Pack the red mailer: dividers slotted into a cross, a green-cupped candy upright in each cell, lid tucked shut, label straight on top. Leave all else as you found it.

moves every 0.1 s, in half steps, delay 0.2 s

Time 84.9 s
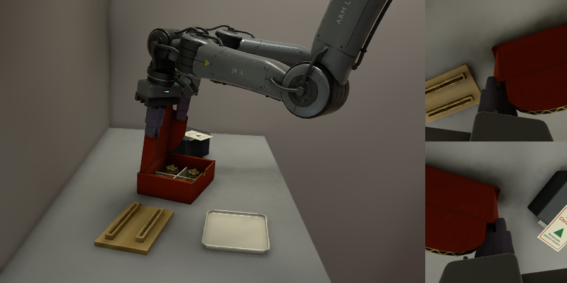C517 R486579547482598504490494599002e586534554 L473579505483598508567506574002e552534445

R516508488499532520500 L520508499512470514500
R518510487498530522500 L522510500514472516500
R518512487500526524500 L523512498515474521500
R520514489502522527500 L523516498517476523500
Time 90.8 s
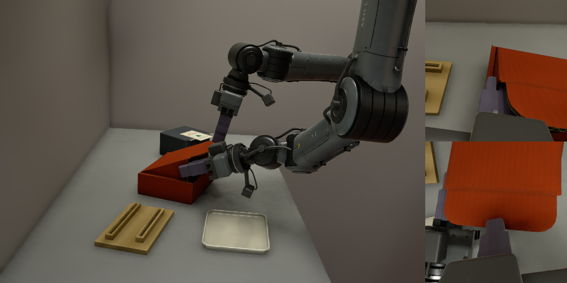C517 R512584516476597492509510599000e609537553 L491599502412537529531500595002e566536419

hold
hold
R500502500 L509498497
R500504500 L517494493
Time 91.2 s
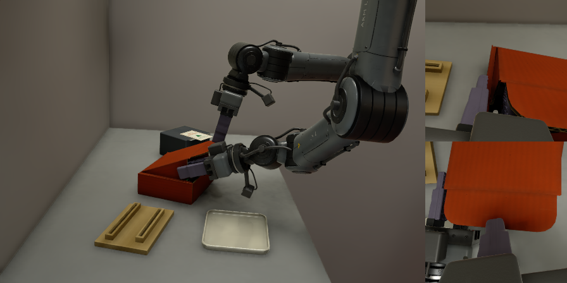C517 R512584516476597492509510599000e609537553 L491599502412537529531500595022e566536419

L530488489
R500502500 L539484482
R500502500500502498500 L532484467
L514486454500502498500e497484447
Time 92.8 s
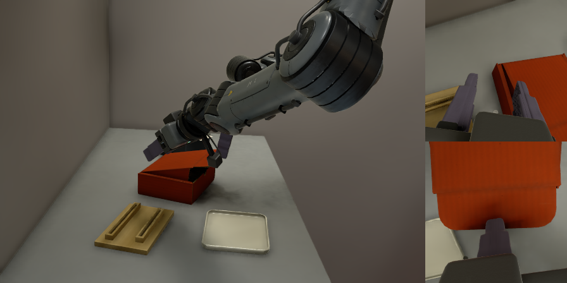C517 R515594515482598499521505598000e606537555 L476585497451565558569489572060e536516391

R504518501503506496500 L496522599496530477500e435506599
R504518501503506496500 L497522595496530477500
R502516500501506496500 L497524591496528477500
R502512500500504498500 L503532582497526479500
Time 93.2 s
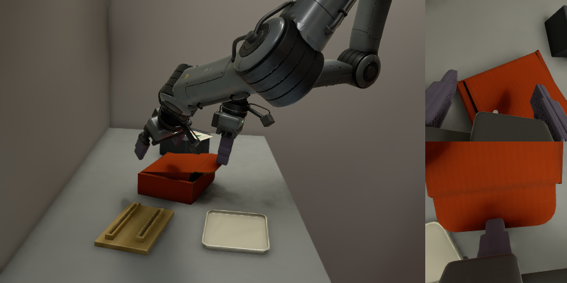C517 R516598515485599501525503597000e604537555 L474590519476574564580477556093e522518413

R502510500500504498500 L509542558498520486500
R502510500 L513552533497512491500
R502512498502502498500 L515552509496504497500
R502512498502504498500 L512544498498500502500
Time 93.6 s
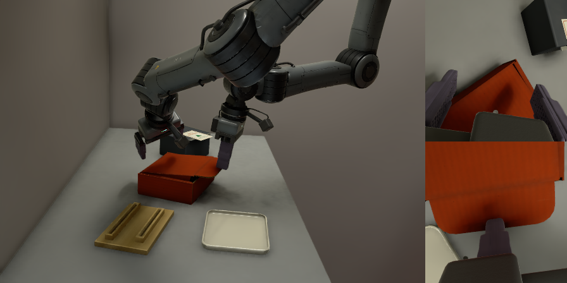C517 R516600515487599502529502596000e603537554 L475598534497576565584467542093e516516434

R502514498500506498500 L509530493
R505516497500506498500 L507514497498500502500
R507520495500506498500 L506508499498500502500
R509520495498506498500
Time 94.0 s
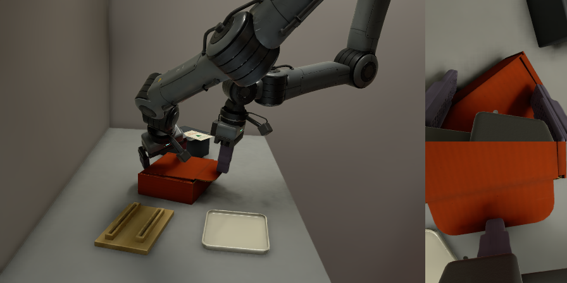C517 R516603514489599504532500595000e602536553 L477605535498577564585468542093e518518436

R509514495
hold
hold
R509512497 L500508498
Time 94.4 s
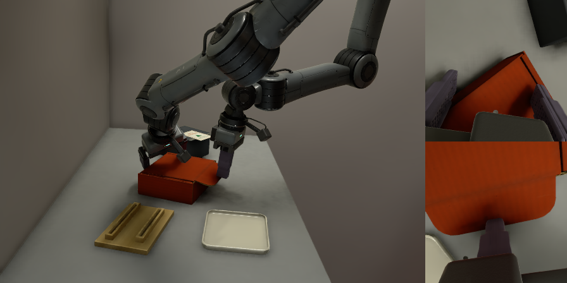C517 R516606514489599504535500594000e602536552 L477606535497577563585469542093e518518436

R507520495 L496508497
R509530495 L496508497
R511538496
R511538496 L496508497
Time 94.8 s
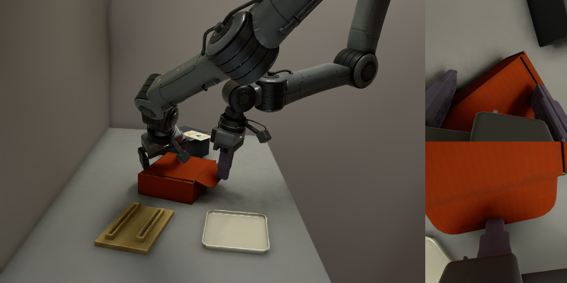C517 R516608514489599504535500594000e602536552 L477606535499577564585467541094e517517437

R506530499 L496508497498498502500
R500520502 L496504497500498498500
R489510504 L496498497505498493500
R477490506 L498494498506498487500
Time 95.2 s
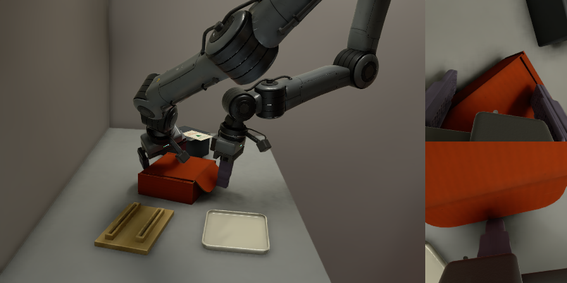C517 R517614514489599504535500594000e601536550 L476606535500577564585466541094e517517438

R472478508 L500494500509498485500
R474470508 L504494503509498485500
R477466506 L506494501509498485500
R479468505 L506494499510498486500
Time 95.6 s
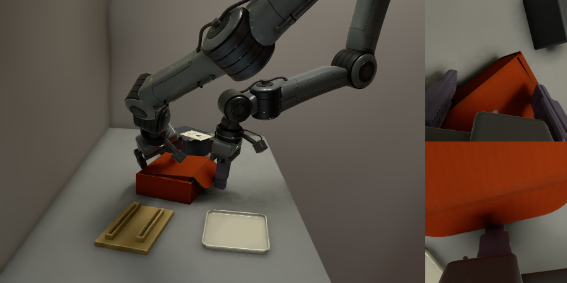C517 R514612515490599504535500594000e599536549 L475604535506572569581456539094e515515441

R479470505 L504494499509498485500
R477476506 L504496501
R474480508 L504496501503498496500
R475488506
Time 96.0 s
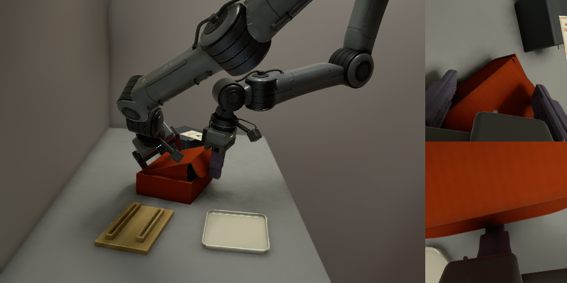C517 R510606516490599504535500594000e597536550 L475603535512567573576446537094e514514444

R479492505 L505502497
R481494503 L505510497495500503500
R484494501 L505518497490500509500
R486494500 L505528495488500514500
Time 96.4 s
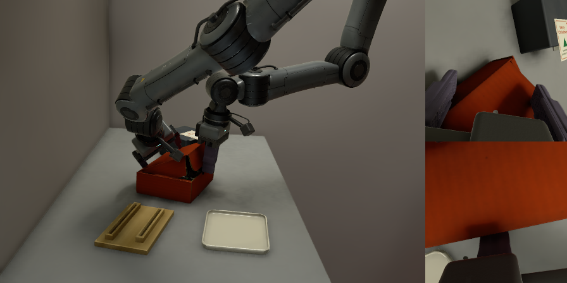C517 R506604517490599504535500594000e594535549 L475602535512566574575445536094e514514443

R490492500 L509534495485502516500
L511534494488502512500
L511520498493500507500
hold
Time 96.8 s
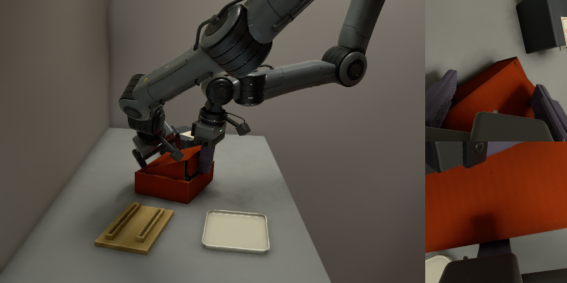C517 R504604517491600504535500594000e593535548 L475604535507571570580453539094e515515441

hold
R512494498 L511518498493500505500
R525494494
R523496496500500500500 L511518498493500507500
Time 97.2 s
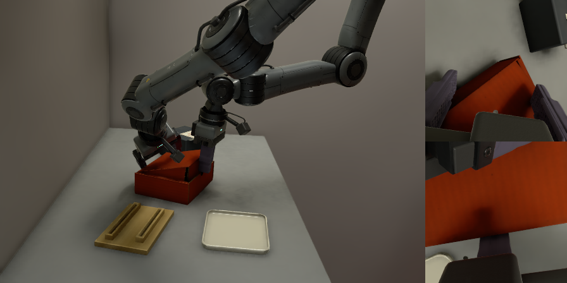C517 R505604517491599504535500594000e594535549 L475604535507571570580455539094e516516441

L511518498492500509500
L511518498492498511500
L511518498490498511500
R506500499500496502500 L509520497490500511500
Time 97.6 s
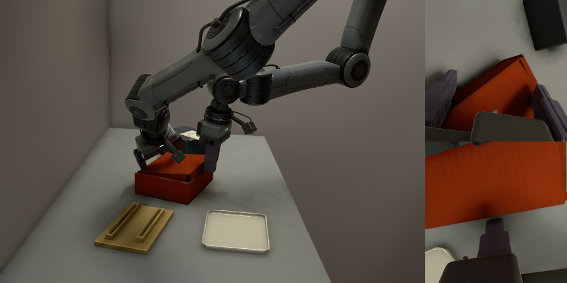C517 R508603516490599503535500594000e596536549 L475605535502574567583462540094e517517439

R508496499501492506500 L509520497492500509500
R514492502502484512500 L509518497
R518490503503478517500 L509518497497498504500
R520488501503476519500
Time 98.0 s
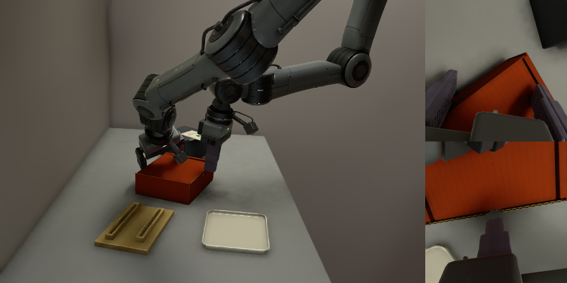C517 R509602516486599503531501595000e599536553 L475606535497577563586469542094e517517438

R519486497503474521500
R520486499505474519500
R520488499503476517500
R514490498502482514500
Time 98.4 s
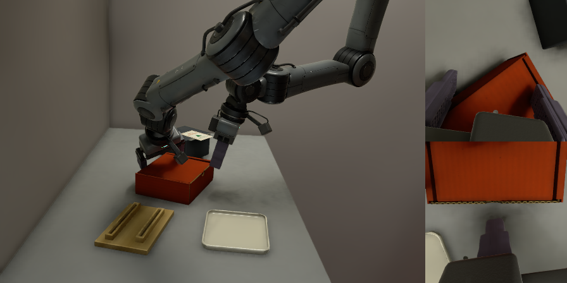C517 R512599516471596502511501599000e605536564 L475606535497577564585469541094e518518438

R512494498501488508500
hold
hold
R502502500500500500500
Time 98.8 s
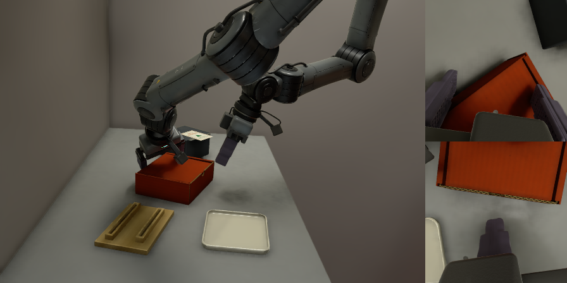C517 R515597515463593500499500600000e607535570 L475606535497577564585469541094e518518438

hold
R504498503500500500524
R509492508505500497500 L506512499
R518484515511500496500 L504504499
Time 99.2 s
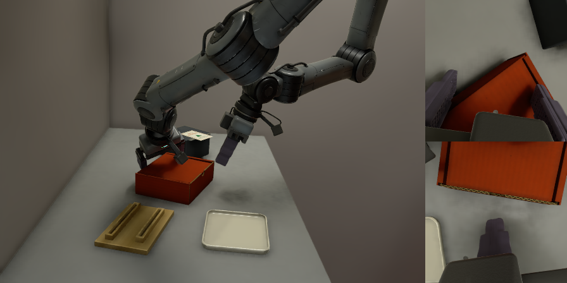C517 R514597515463593499499500600000e607535570 L475606535497577564585469541094e518518438

R526470527517498493500 L502486500
R532462540524496492500 L498466500495500503460
R522466548529490497500 L491448494497504504460e481484470
R511474555530486503500 L488446486497510506460
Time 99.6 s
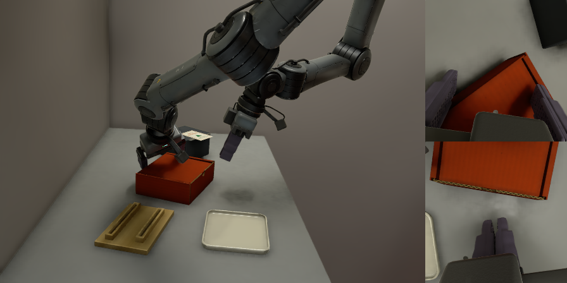C517 R519592520466594508498490600020e601532579 L476604535497578563586470542093e517517435

R501484555530484505500 L495460471495518507500
R495494554529482507500 L501474458492526509500
R488496551527480508500 L500482449492530511460
R488498549527480508500 L499486447492530511460
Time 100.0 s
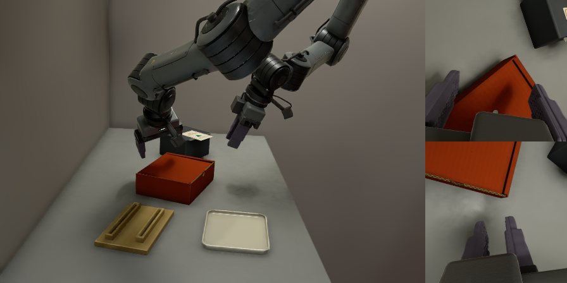C517 R521587531462589525488468594024e587522594 L474594530499580560591476534074e512513428

R490500547527480507500 L502488448492532509460
R491500545527480507500 L502488448492532511462
R491500545527480508500 L499488447492532511500
R491500543527482508500 L499488445492532511500
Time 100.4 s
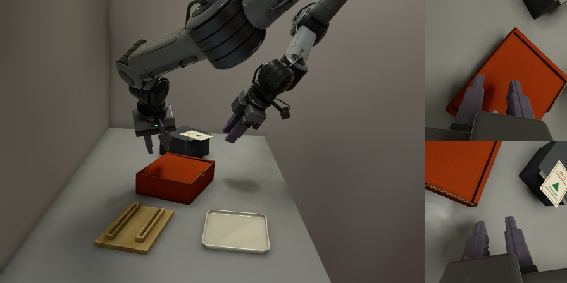C517 R519587542452580536477448582024e572510602 L474591518506584555598485513016e508507421

R491502543529484509500 L499488445492532511500
R493504543529484509500 L501488445492532511500
R491502543529484507500 L500490449492530511500
R491502543531486507500 L500490453492528511500
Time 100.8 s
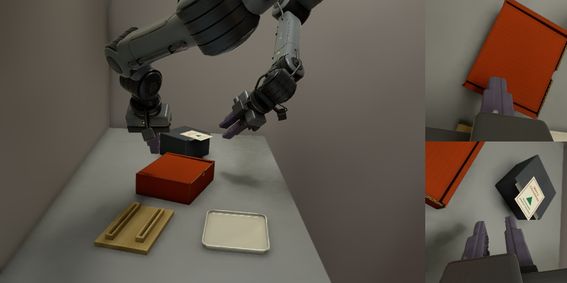C517 R516587552440567545471430565024e557498601 L474588506511587548599494489000e505502415

R493502541531486507500 L500494464493520507500
R493500541532488505500 L500494476495512503500
R493500541532490505500 L499498492498506502500
R494502536530492505500 L500500498
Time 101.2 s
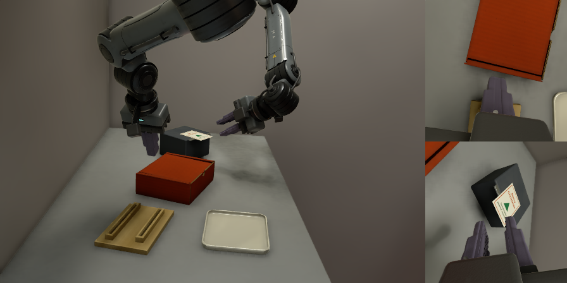C517 R514587562431552551469415543024e548493595 L474586497512590541596500471000e504498411

R496502526522494504500
R497500516514496502500 L500500500500500500500
R499500508
hold
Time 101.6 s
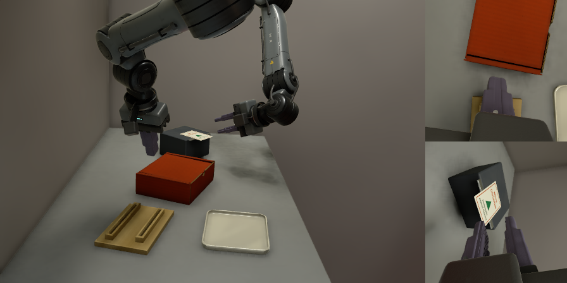C517 R513587569427539556470408524024e546493591 L474586496513591540595500470000e504498411

hold
hold
R500500500497498495500
R500502498493498491500
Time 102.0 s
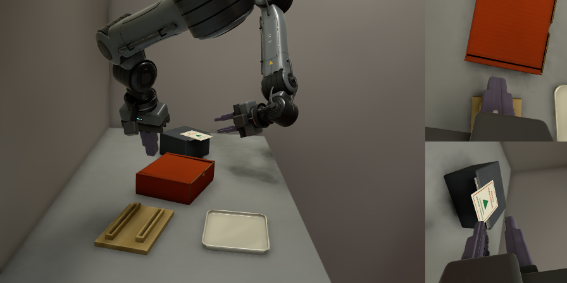C517 R513587569426538556470407523024e546493592 L474586497513591540595500470000e504498411

R502506498490496484500
R502508498485494477500
R502508498482492473500
R503506496480492472500
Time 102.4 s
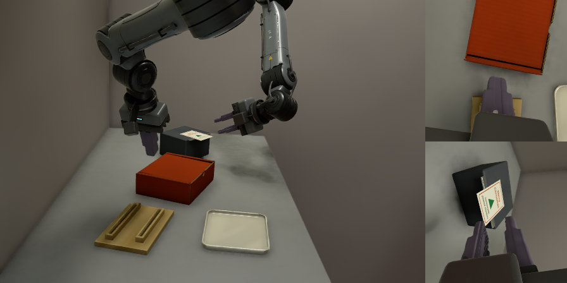C517 R513588569430550551459414529024e549490598 L474586496513591540595500470000e504498411

R505506495480492472500e542486553
R505506495484494475500
R501504496487496482500e543502535
R502504498492496489500
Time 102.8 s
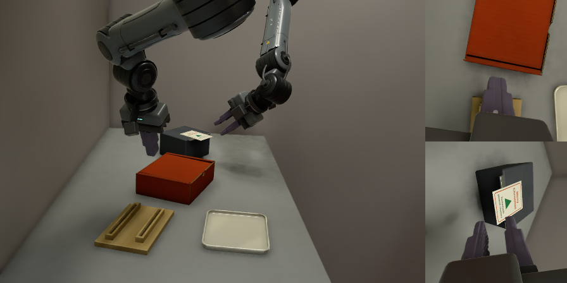C517 R514589568440570539441428537024e558487610 L474586497513591540595500470000e504498411

hold
R498500500498500500500
R498498500
hold
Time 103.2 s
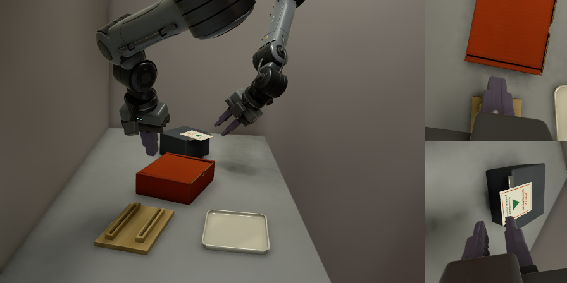C517 R514590568443574535436433539024e562487613 L474586497513591540595500470000e504498411

hold
hold
Re513508506
Re531518511
Re539524512
